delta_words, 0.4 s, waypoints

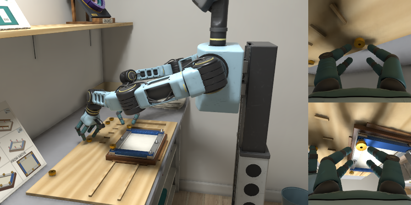R -125 488 1306, 1 91 -40, 100 1 3, 34, tips 18 -25 131, 19 25 131, -19 25 131, -19 -25 131. L -317 536 1266, -30 91 27, -67 0 -74, 34, tips 18 25 131, 19 -25 131, -19 -26 131, -19 25 131. Base. Camera 1403, 0 29 96, 100 0 0

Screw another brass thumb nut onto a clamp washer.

R left 61 up 13 away 76 cw 19 open 1t500500500i500500500m500501500r500499500 L down 12 tipaway 0 close 14t500493500i500508500m500506500r500492500 B500500500
